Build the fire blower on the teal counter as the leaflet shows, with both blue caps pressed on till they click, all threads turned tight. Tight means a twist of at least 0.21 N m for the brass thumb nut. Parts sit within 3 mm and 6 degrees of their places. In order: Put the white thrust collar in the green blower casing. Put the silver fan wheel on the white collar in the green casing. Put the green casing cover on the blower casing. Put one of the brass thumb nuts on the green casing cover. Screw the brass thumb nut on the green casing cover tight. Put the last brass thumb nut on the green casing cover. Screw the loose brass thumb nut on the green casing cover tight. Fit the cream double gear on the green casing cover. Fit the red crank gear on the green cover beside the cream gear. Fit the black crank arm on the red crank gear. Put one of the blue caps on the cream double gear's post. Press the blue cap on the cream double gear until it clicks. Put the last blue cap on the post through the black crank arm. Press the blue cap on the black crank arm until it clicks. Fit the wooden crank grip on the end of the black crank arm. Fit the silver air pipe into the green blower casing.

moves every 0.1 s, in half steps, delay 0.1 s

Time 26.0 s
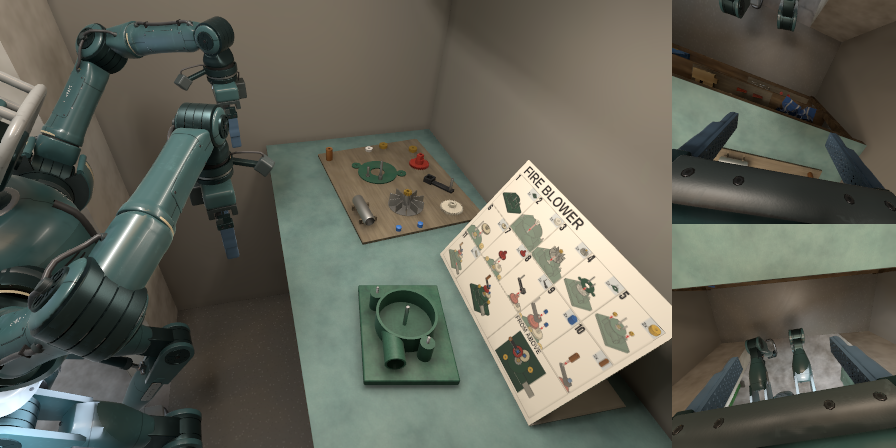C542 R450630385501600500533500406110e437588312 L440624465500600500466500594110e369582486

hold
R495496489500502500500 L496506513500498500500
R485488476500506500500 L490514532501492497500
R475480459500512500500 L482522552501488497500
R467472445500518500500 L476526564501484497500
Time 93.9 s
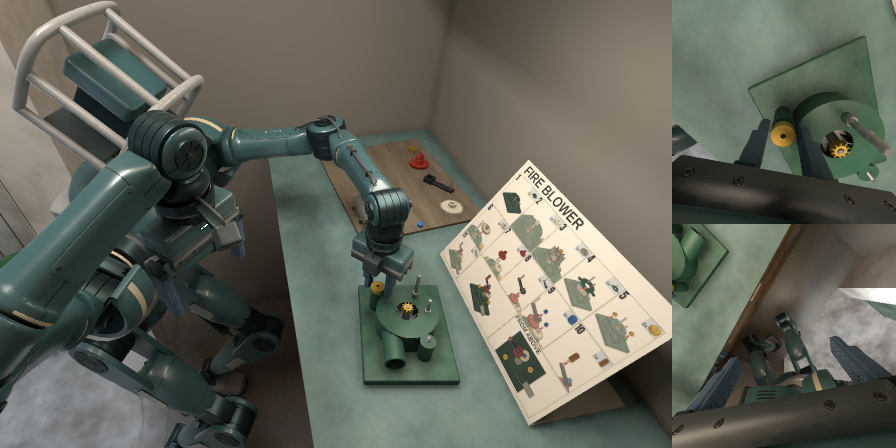C542 R455613343500600500447500415110e412590289 L523668383501600500586499450036e496619453

L500500500500382500500e497488499
L500500500500380500500
L498500501500380500500
L498502501501380502500e497492499
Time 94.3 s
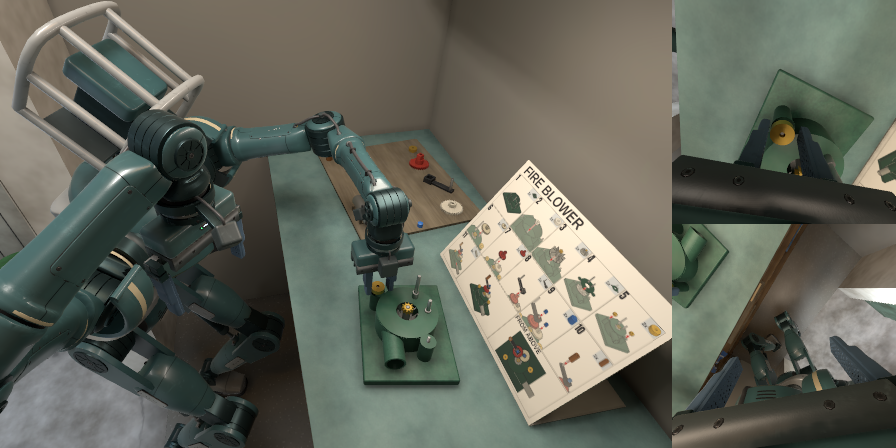C542 R455613343500600500448500415110e412590289 L523668383501600500594499533036e495617452

L500500500500382500500
L502498499500382500500
L500500500500380500500e496488497
L500500500500380500500
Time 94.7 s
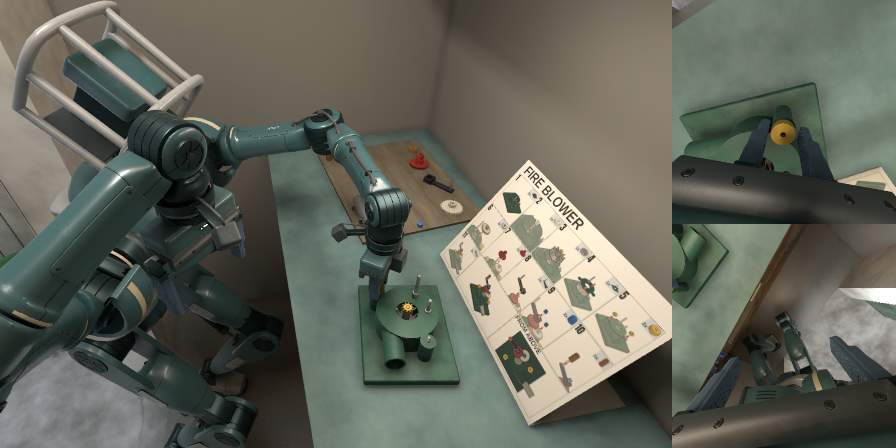C542 R455613343500600500448500415110e412590289 L523668383501600501535499594036e495616452

L497500499500380500500
L499500498500382500500e496486500
L500500500500382500500
L500500500500380500500
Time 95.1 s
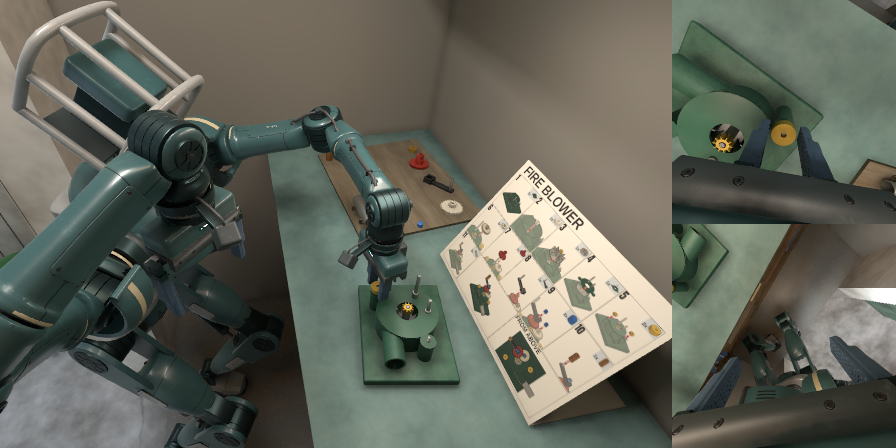C542 R455613343500600500448500415110e412590289 L523668383500600501451499587036e494613452

L500502500500380500500e495484498
L500500500500386500500
L500498500500418500500
L500500500500450500500
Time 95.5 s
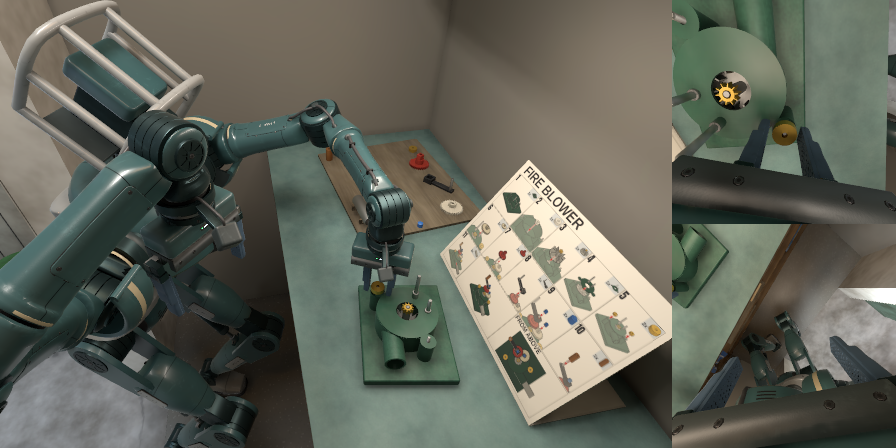C542 R455613343500600500448500415110e412590289 L523668383500600500402500520036e493610451

L500500500500466500500
L500500500500470500500
L500500500500472500500e496490497
L497502499500472500500e487470488
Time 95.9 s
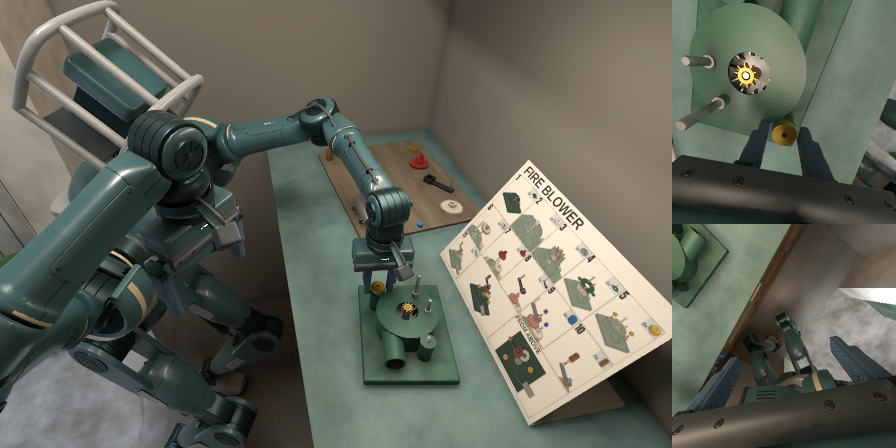C542 R455613343500600500448500415110e412590289 L523668383500600500401500489036e493609451

L497502499503472501500e466436473
L500500500502472499500e454422463
L503498501499482498500e468448476
hold
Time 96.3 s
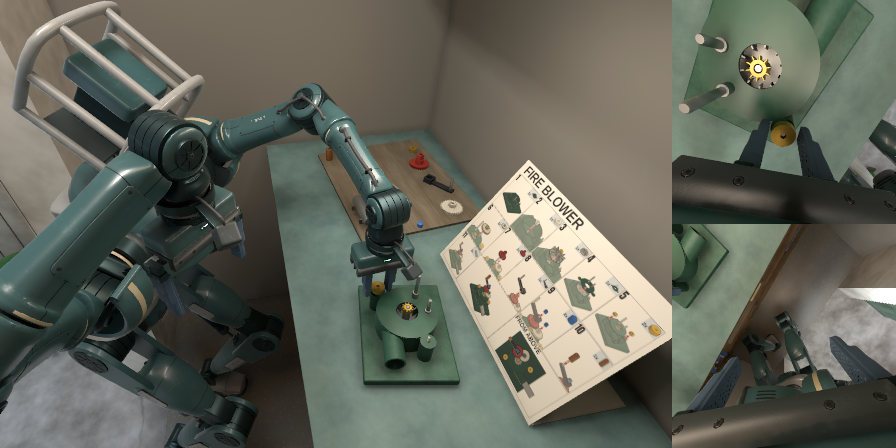C542 R455613343500600500448500415110e412590289 L522668382500600501405500469036e487598446

L501500502
hold
L500500500500508500465
L500500500500548500500
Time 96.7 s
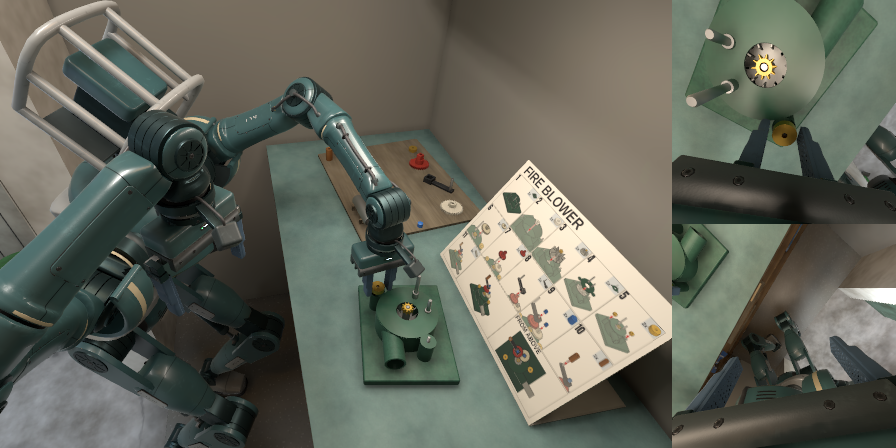C542 R455613343500600500448500415110e412590289 L523668383500600500406500466036e486596446

L501500502500592500500e511516508
L501500502500612500500
L501500502500616500500e514520509
L501498502500618500500
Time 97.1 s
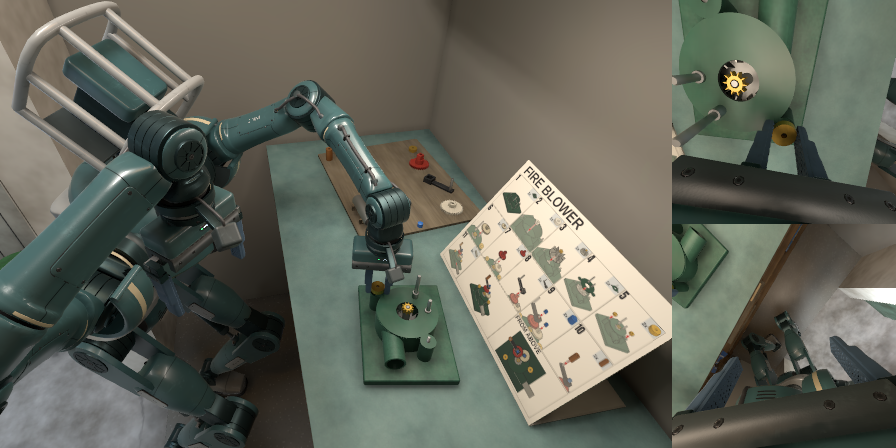C542 R455613343500600500447500415110e412590289 L523668383500600500400500510027e488599447

L501498502500620500500e512518510
L501498502500620500500
L501498502500618500500e508516507
L501498502501618502500
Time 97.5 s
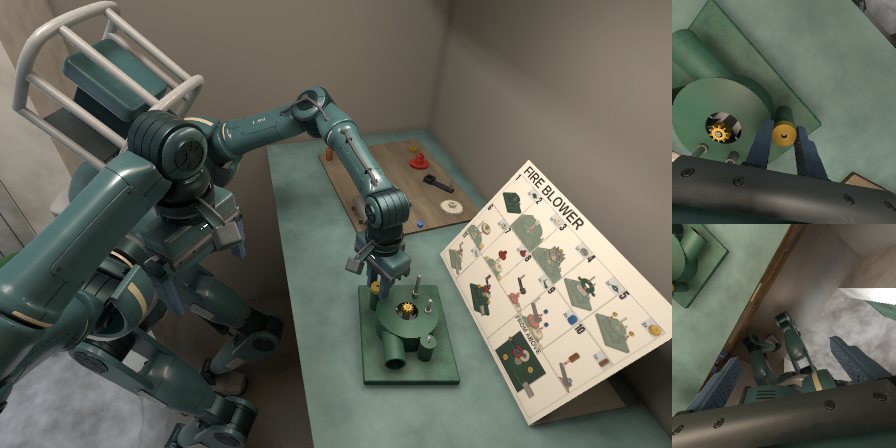C542 R455613343500600500448500415110e412590289 L523668383501600501452500588027e490603449

L501498502501618502500e507516505
L501498502500618500500
L502498504500618500500e506514508
L502498504500620500500
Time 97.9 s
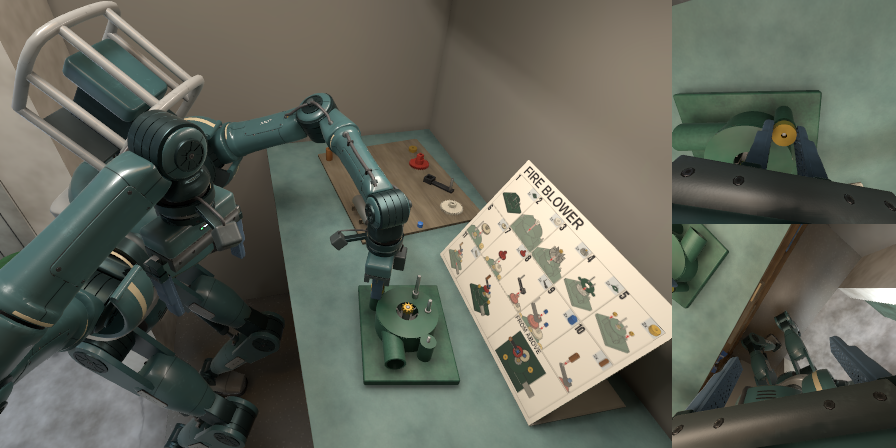C542 R455613343500600500448500415110e412590289 L523669383501600501535499594027e492607451

L502498504500618500500e505512506
L502498504500618500500
L502498504500618500500e505510504
L502498504500618500500
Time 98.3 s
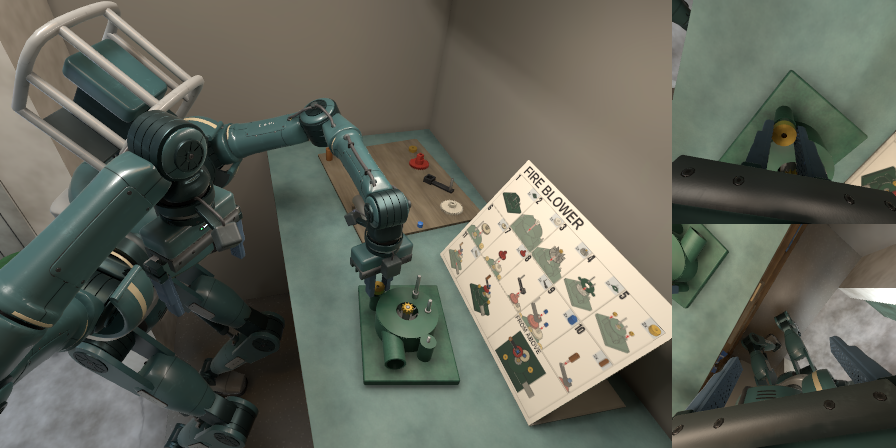C542 R455613343500600500448500415110e412590289 L523669382501600500594499534027e493610452

L502498504500618500500
L504498503500618500500e504512503
L504498503500618500500
L502498499500618500500
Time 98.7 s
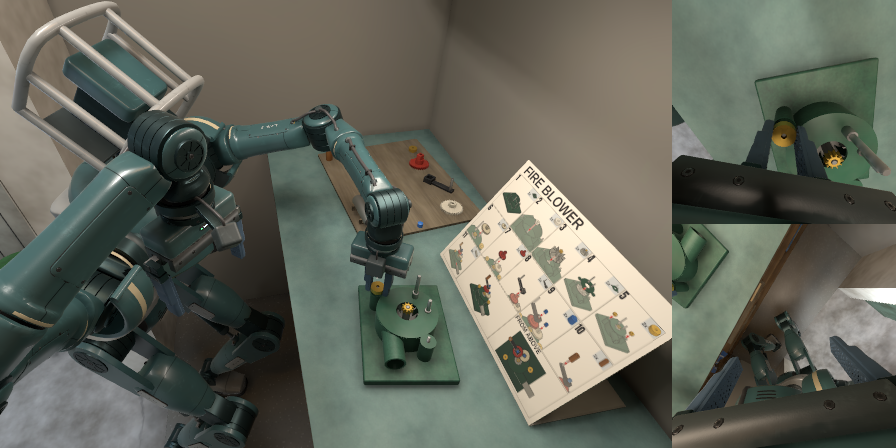C542 R455613343500600500448500415110e412590289 L523669383500600500587500451026e494613452

L500498500499618498500e504510500
L500498500500618500500
L500498500500620500500e501506502
L499496503498620501500
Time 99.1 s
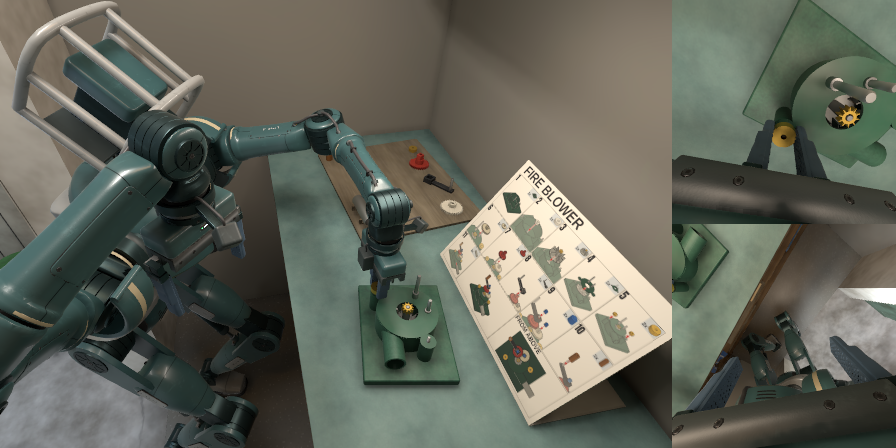C542 R455613343500600500448500415110e412590289 L523669383500600500519500402025e495616452

L499496503498618501500e502506504
L499496503498618501500
L499496503498610501500
L500496504500572500500e501502502
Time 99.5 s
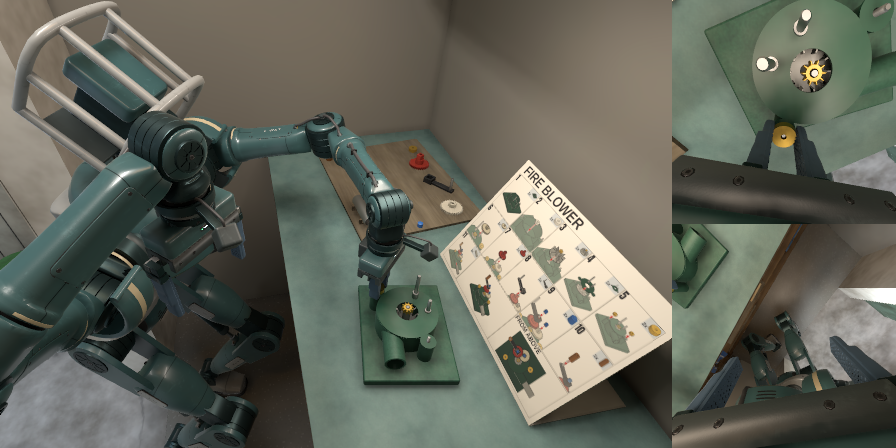C542 R455613342500600500447500415110e412590289 L523669382500600500438500422025e496618452

hold
hold
hold
L500496504500452500510
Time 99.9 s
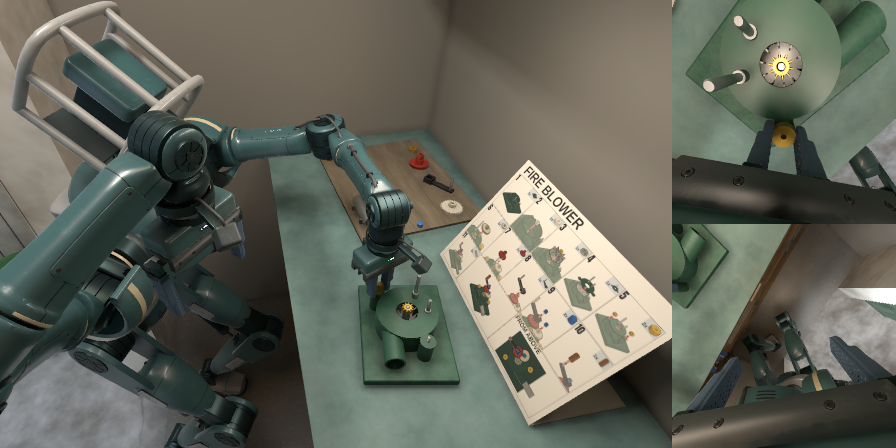C542 R455613343500600500448500415110e412590289 L523669382500600500416500445025e496619452

L500496504500406500500e498490505
L500496504500384500500
L500498504500382500500e497486504
L500498504500382500500
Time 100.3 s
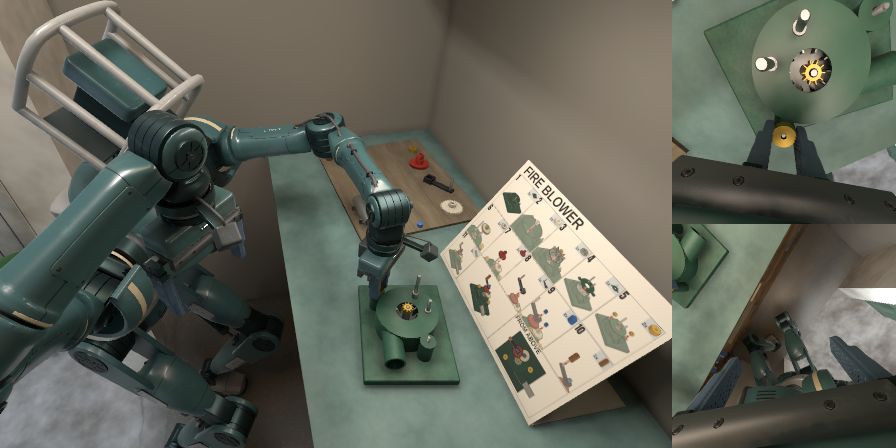C542 R455613343500600500448500415110e412590289 L523669382500600500455500411025e496618452

L499498503500382500500
L499500498500384500500e496486500
L499500498500384500500
L500500500500384500500
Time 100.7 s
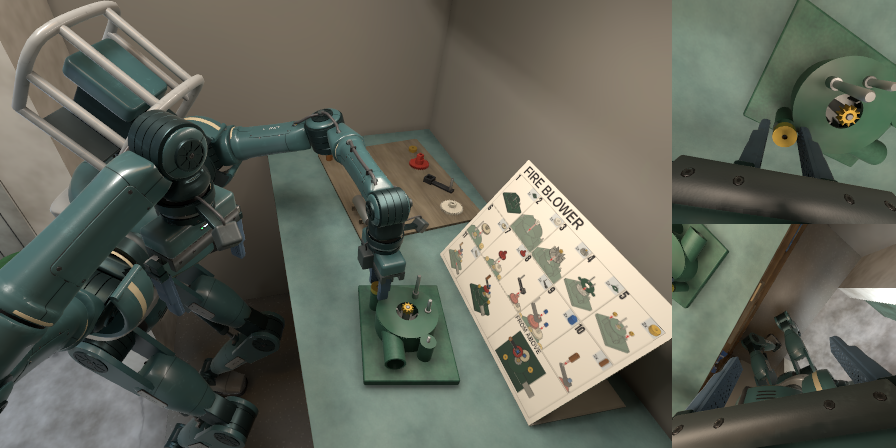C542 R455613343500600500448500415110e412590289 L523669383500600500538500407035e495615453

L500500500500384500500e496486497
L500500500500386500500
L500500500500386500500e494482496
L498502501501384502500
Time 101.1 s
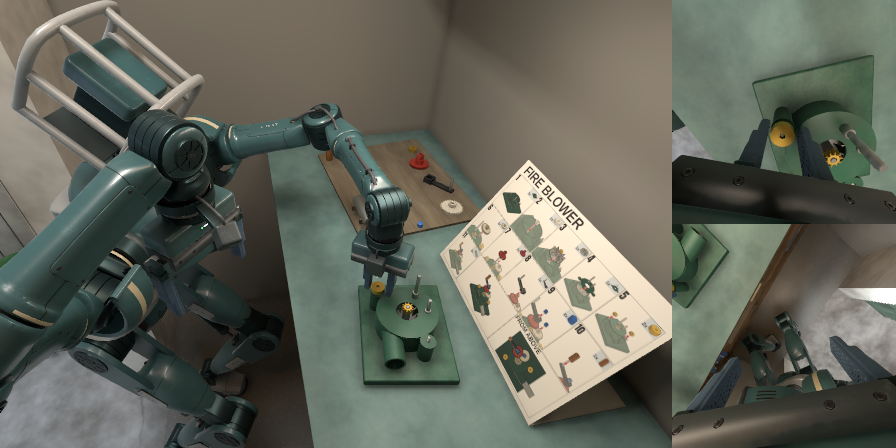C542 R455613343500600500448500415110e412590289 L523668383501600500594499466035e494612453

L500498500501384502500
L500500500500386500500e495486496
L500500500500386500500
L500500500500384500500e493482495
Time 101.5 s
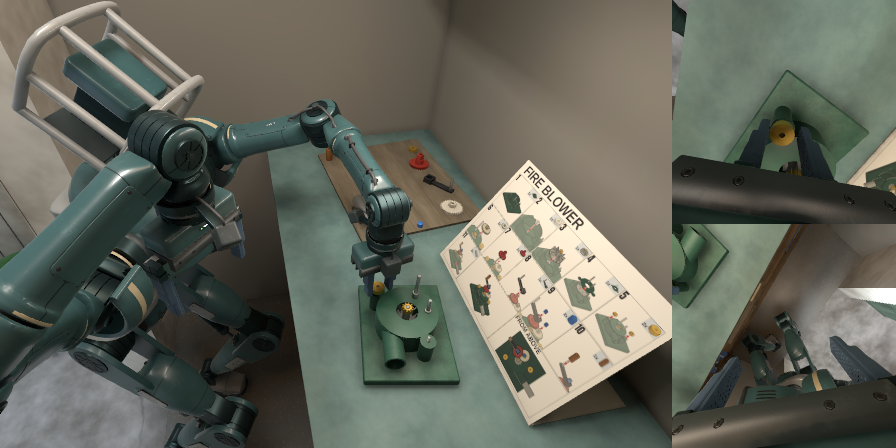C542 R455613343500600500448500415110e412590289 L523668383501600500588499548035e493610452

L500500500500384500500
L500500500502384499500
L498500501502386499500e492482493
L500500500500384500500
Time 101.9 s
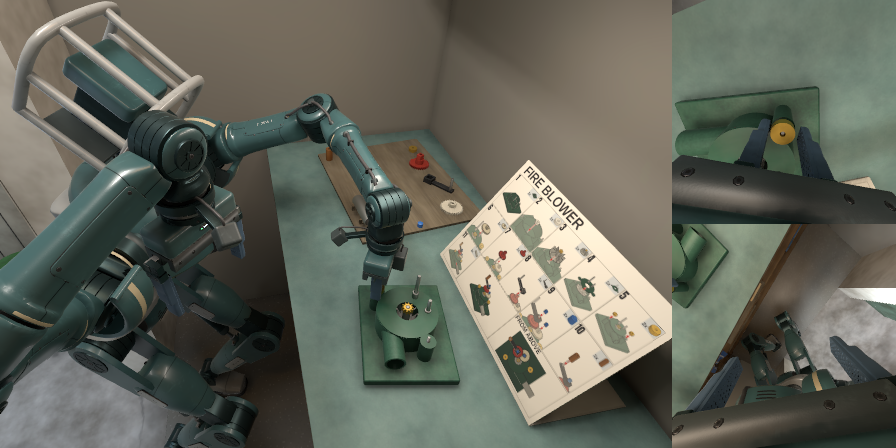C542 R455613343500600500448500415110e412590289 L523668383501600501523499597035e492607451

L500500500500384500500e490480494
L500502500500386500500
L500500500500394500500
L500500500500432500500
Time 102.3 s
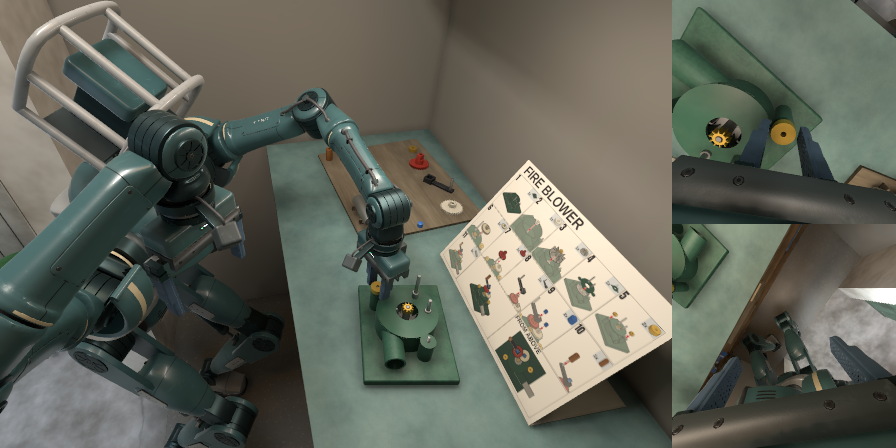C542 R455613343500600500448500415110e412590289 L523668383500600501443499582035e490603449

L500500500500472500500
hold
hold
L500498500500502500465
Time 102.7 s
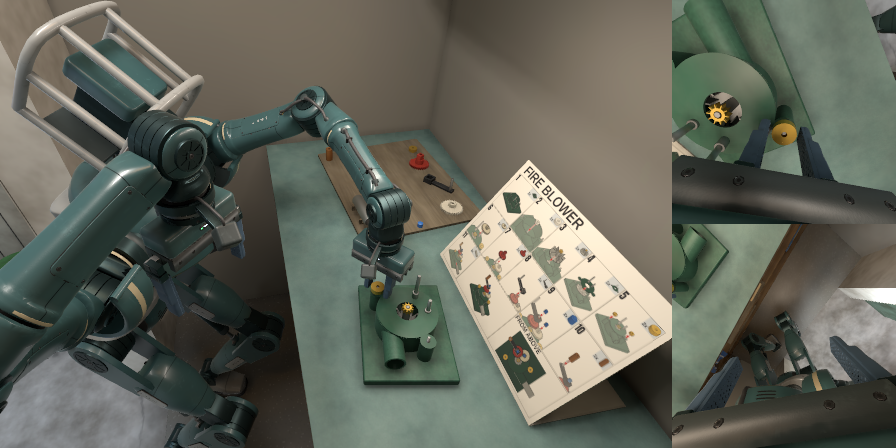C542 R455613343500600500448500415110e412590289 L523669383500600501420499560035e490602449

hold
L500500500
hold
L500500500500508500500
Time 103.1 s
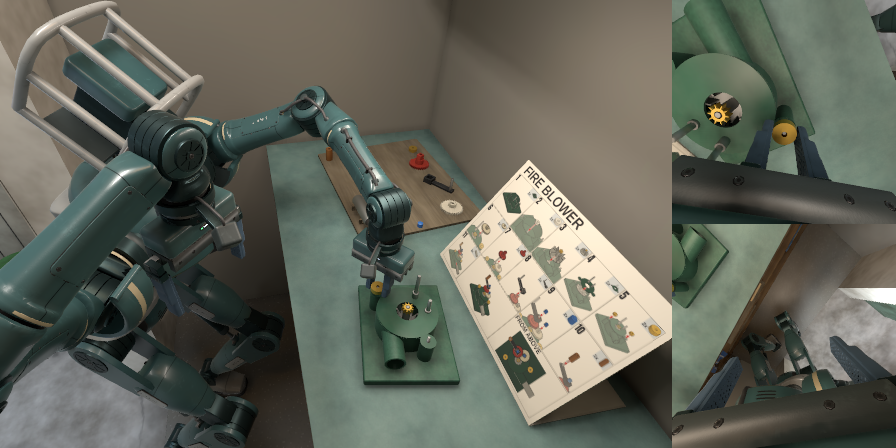C542 R455613343500600500448500415110e412590289 L523668383500600501421500561027e490602449

L500500500500546500500e501502502
L500500500500588500500
L500500500498608501500e508514507
L499500498498612501500
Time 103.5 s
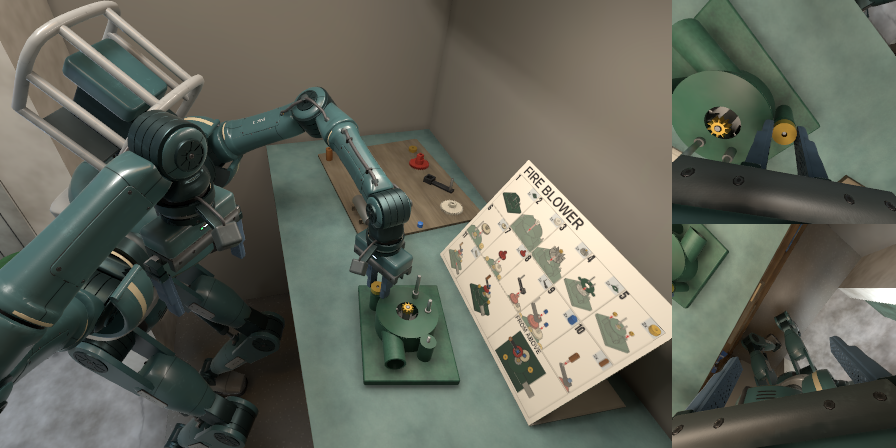C542 R455613343500600500448500415110e412590289 L523668383500600501444499583027e490603449

L499500498499612498500
L497500499497614499500e506512508
L498500501498614501500
L498500501500612500500
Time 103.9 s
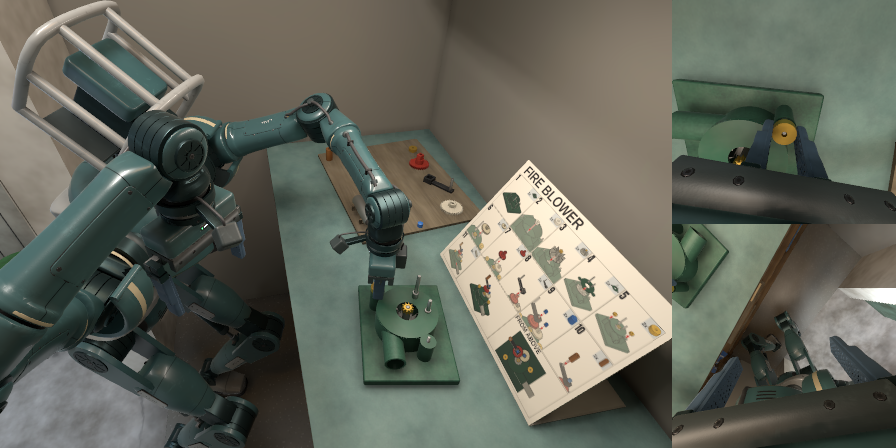C542 R455613343500600500448500415110e412590289 L523669382501600500523499597027e492606450

L498500501500612500500e507516505
L498498501500612500500
L499498503500612500500e505512506
L499498503500612500500
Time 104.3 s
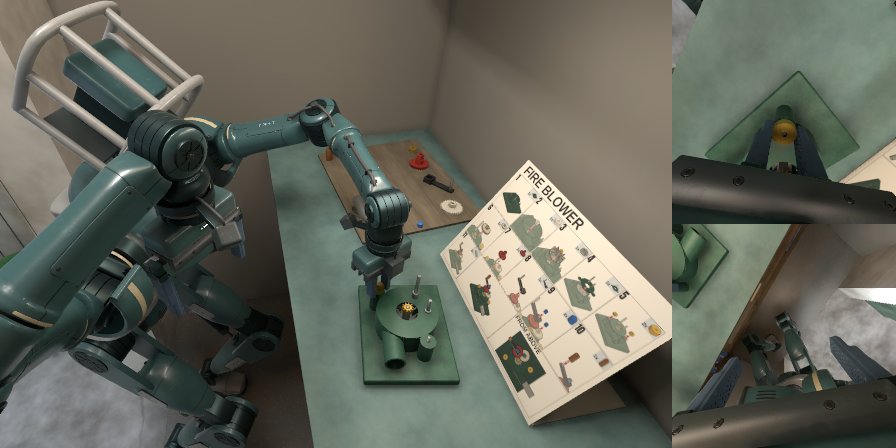C542 R455613343500600500448500415110e412590289 L523669382501600500587499550027e493610451

L501498502500614500500e504512503
L501498502500614500500
L502498504499612498500e505510504
L502498504499612498500
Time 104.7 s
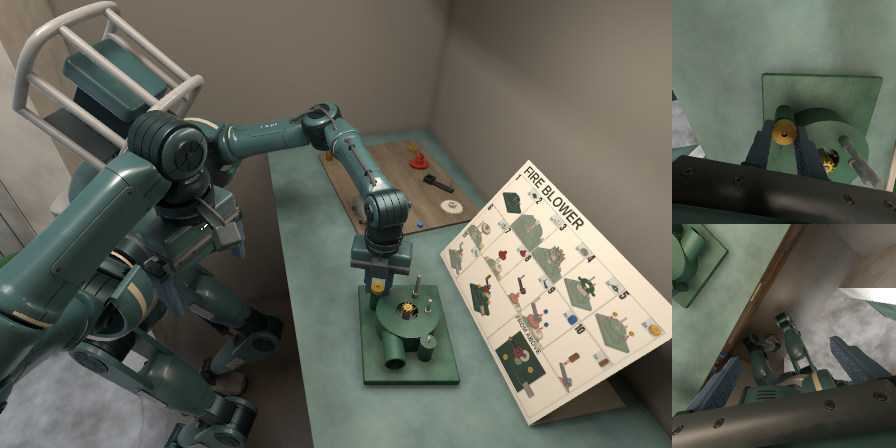C542 R455613343500600500447500415110e412590289 L522669382501600500595499470027e494613452

L504498503499612498500e504508503
L504498503499612498500
L503498501499612498500
L502498499499614498500e501506502
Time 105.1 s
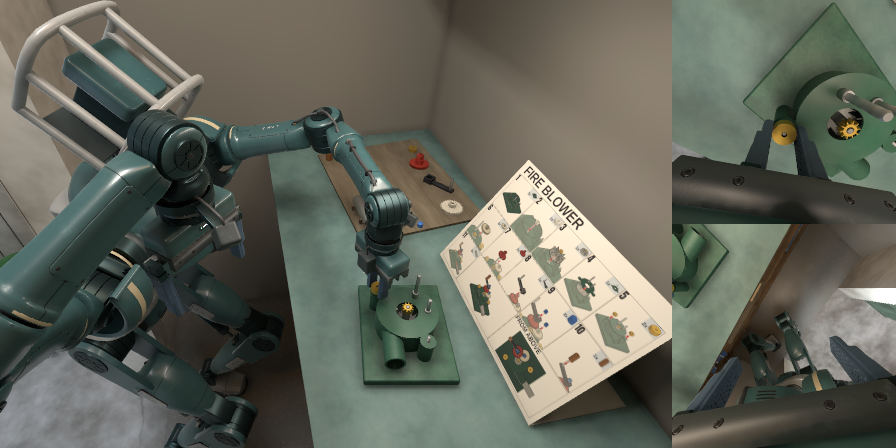C542 R455613343500600500448500415110e412590289 L522669383500600499544499410028e495615453

L500498500499614498500
L500498500499606498500
L500498500499570498500
hold
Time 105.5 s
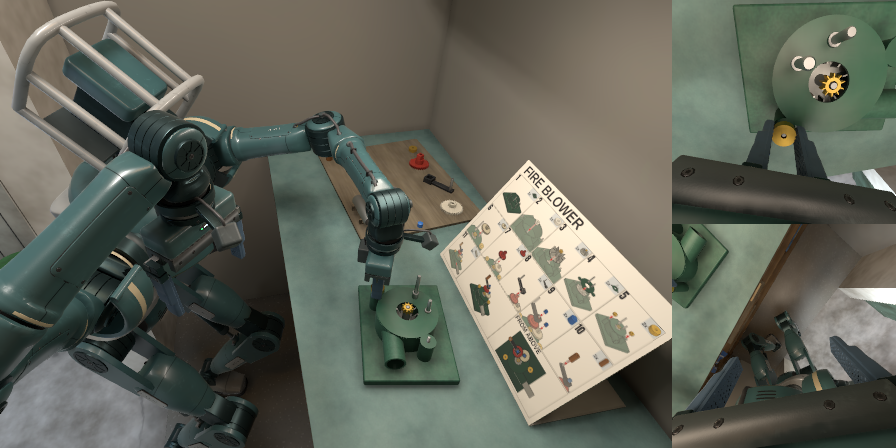C542 R455613343500600500448500415110e412590289 L523669382500600499467500406027e496618453

L500500500500508500500
hold
hold
L500500500500502500517
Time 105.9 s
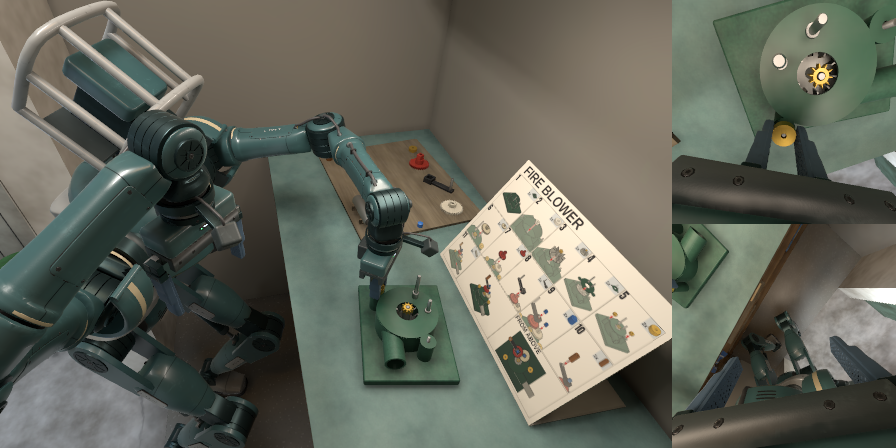C542 R455613343500600500448500415110e412590289 L523669382500600499456500410027e496618453

hold
hold
hold
L500496500
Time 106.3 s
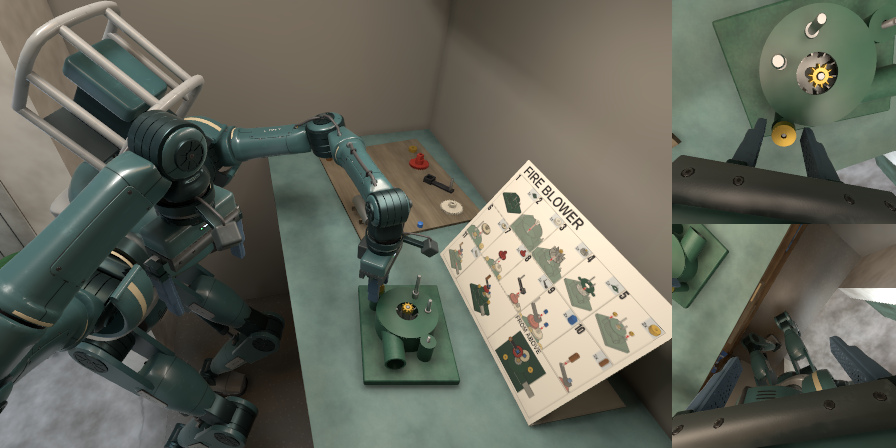C542 R455613343500600500448500415110e412590289 L523669382500600499455500411044e496618453

L500478500
L499456503500498500500e493472499
L498436519498488501500
L500428540498472501500
